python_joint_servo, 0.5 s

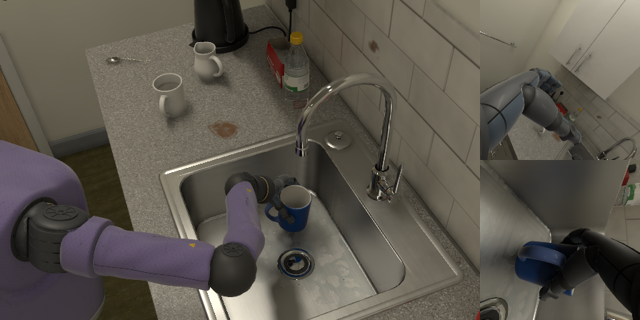R joints 72 78 -83 106 23 -55 31, 539 -526 84, 12 -63 -77, 98 19 -1, 74, tips 18 -6 106, 26 83 108, 7 83 108. L joints 126 31 -44 128 67 -91 146, 366 34 626, 32 -92 -21, -95 -32 -6, 83, tips 17 11 104, 26 -92 107, 7 -92 107. Torso joints 254. Camera -290 -865 1147, 61 35 -71, 43 -90 -8
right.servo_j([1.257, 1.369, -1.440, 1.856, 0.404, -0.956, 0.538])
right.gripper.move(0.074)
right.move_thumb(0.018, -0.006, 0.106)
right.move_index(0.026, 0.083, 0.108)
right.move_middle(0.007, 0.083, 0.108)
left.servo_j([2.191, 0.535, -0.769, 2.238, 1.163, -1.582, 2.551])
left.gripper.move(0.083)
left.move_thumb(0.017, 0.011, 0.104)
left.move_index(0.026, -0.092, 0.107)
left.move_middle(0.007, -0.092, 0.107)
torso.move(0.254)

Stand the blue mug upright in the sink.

right.servo_j([1.230, 1.353, -1.447, 1.836, 0.371, -0.939, 0.572])
right.gripper.move(0.059)
right.move_thumb(0.017, 0.017, 0.109)
right.move_index(0.026, 0.060, 0.106)
right.move_middle(0.007, 0.070, 0.108)
